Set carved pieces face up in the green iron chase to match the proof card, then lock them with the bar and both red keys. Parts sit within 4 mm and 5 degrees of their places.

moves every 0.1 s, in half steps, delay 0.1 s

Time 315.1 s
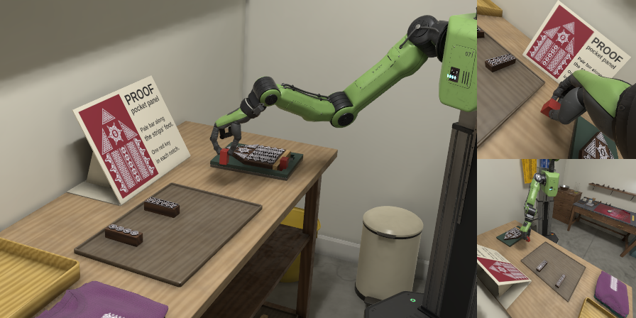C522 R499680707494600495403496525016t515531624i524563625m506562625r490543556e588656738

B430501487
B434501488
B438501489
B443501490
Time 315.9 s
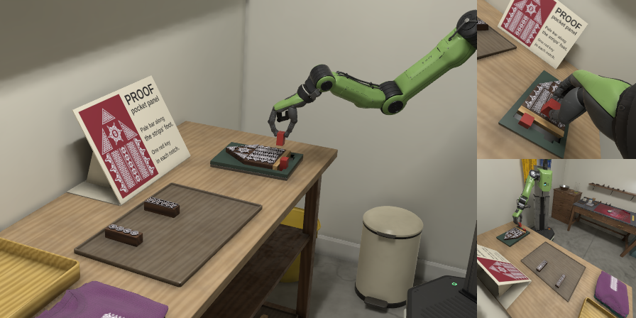C522 R543680747494600495405496531016t515531624i524563625m506562625r490543556e633656772

B483500496
B492500498
hold
hold
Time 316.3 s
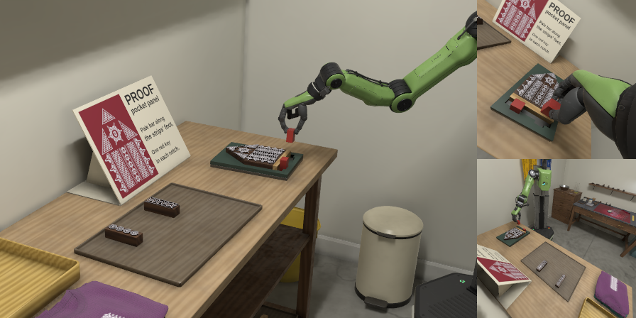C522 R550680753494600495406496532016t515531624i524563625m506562625r490543556e640656777

hold
Rt500523492
hold
hold
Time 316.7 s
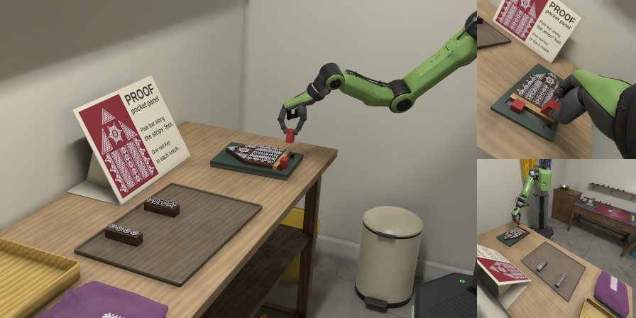C522 R549680753494600496406496532016t515531624i524562625m506562625r490543556e640656777

hold
R506506502
R512514503500502500500
R518524505498504499500
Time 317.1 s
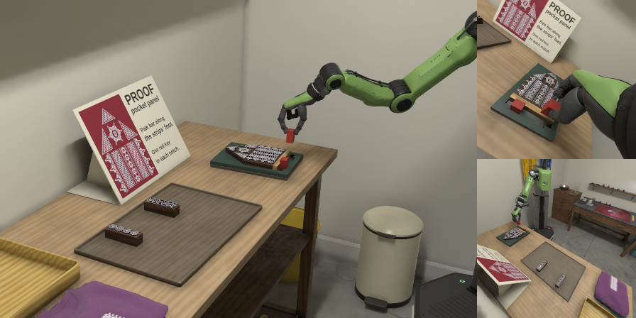C522 R550681753494600496406496532016t514531624i524562625m506562625r490543556e640656777

R518532505498504499500
R512536503498502499500
R506538502
R502536501498500499500
